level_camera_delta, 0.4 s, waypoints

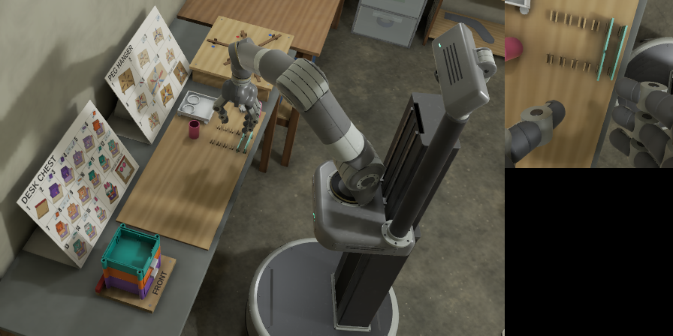R 81 1438 1384, -1 100 -1, 99 1 -14, 48, tips 0 -37 176, 30 35 178, 0 35 178, -30 35 178. Base. Camera 1608, 7 77 63, 100 -9 0

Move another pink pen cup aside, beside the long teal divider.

R555519630501496499501t500501500i500499500m500499500r500500500 B500500500
